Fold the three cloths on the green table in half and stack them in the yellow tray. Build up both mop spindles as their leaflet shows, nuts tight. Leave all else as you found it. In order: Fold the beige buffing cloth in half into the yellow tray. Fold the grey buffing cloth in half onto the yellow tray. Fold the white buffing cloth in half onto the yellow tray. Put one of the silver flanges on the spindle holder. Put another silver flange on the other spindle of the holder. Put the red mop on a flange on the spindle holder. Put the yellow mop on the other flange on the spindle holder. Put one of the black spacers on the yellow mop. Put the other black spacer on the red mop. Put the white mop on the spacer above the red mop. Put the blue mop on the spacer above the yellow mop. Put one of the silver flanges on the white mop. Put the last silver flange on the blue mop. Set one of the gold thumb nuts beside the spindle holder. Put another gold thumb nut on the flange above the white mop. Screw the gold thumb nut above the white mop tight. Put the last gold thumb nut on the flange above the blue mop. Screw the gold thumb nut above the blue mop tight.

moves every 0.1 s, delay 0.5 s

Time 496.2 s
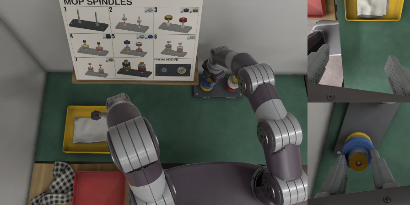C571 R560796377500600500556500417039e573689329 L474747311500600500519500598093e489634272

hold
hold
R501499500500511500500
R501499500501521500500
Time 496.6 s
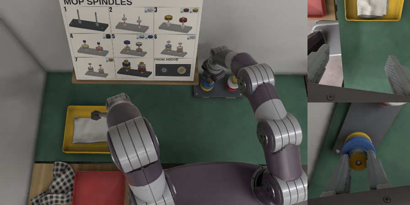C571 R560796377501600500559500419028e573689329 L474747311500600500519500598093e489634272

R501499500501525500500
R501499499501526500500
R501499499500526500500
R501499499500525500500
R501499499501525500500
R501499499501526500500
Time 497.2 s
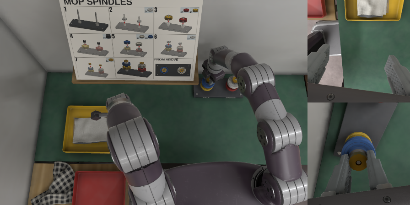C571 R560796377501600500546500411028e573689329 L474747311500600500519500598093e489634272

R501499499500526500500
R501499499500526500500
R501499499501526500500
R501499499501526500500
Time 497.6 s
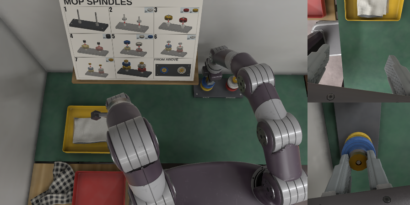C571 R560796377501600500511500401028e573689329 L474747311500600500519500598093e489634272

R501499498501525500500
R501499498500525500500
R501499498500525500500
R501499498500526500500
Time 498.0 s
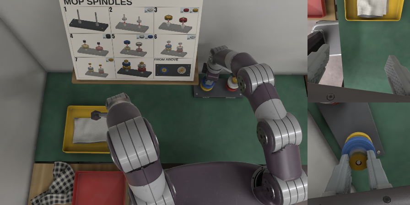C571 R560796377500600500469500405028e573689329 L474747311500600500519500598093e489634272

R501499498500526500500
R501499498500526500500
R501499498501525500500
R500499498501525500500
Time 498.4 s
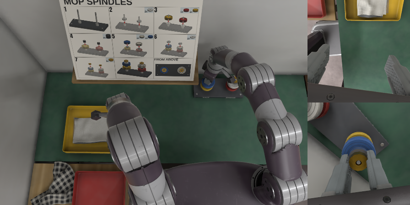C571 R560796377500600500440500420028e574689329 L474747311500600500519500598093e489634272

R500499498500526500500
R500499498500526500500
R500499498500525500500
R500499498500525500500
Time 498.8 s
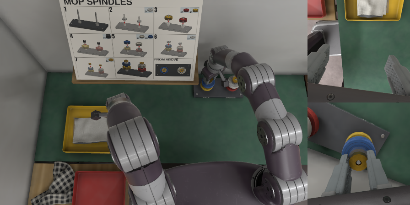C571 R560796377500600500412500452028e574689329 L474747311500600500519500598093e489634272

R500499498500526500500
R500499498500526500500
R500499498500526500500
R500499498500524500500
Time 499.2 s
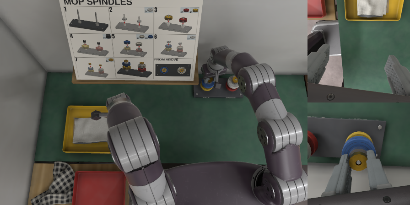C571 R560796377500600500402500483028e574689329 L474747311500600500519500598093e489634272

R500499498500515500500
hold
hold
R499499498500500500511
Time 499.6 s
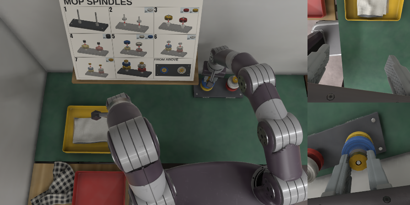C571 R560796377500600500402500520028e574689329 L474747311500600500519500598093e489634272

hold
hold
hold
R501500499500496500500
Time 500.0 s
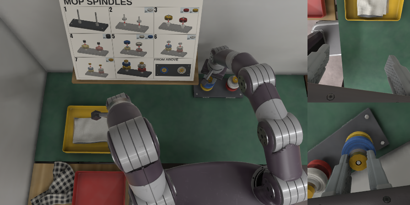C571 R560796377500600500409500541028e574689329 L474747311500600500519500598093e489634272

R501500499500479500500
R501499499500460500500
R500499499500450500500
R500499499500449500500
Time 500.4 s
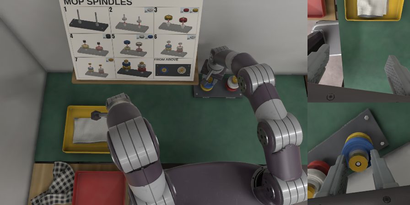C571 R560796377500600500409500542039e574689329 L474747311500600500519500598093e489634272

R501499499500449500500
R501499499500448500500
R501499499500448499500
R500499499500448499500
